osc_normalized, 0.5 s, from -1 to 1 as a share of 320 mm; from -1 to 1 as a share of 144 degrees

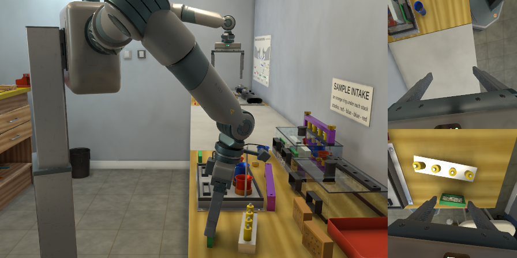R 225 -623 52, -16 10 -98, -55 -83 0, 98. L 749 275 327, 0 0 -100, -89 46 0, 128. Base. Camera -164 -1388 483, 39 89 -22, 92 -40 0

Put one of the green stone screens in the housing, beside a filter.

[0.004, 0.013, 0.062, -0.002, -0.001, 0.000, -0.14, 0.000, 0.000, 0.000, 0.000, 0.000, 0.000, -1.00, 0.000, 0.000, 0.000]
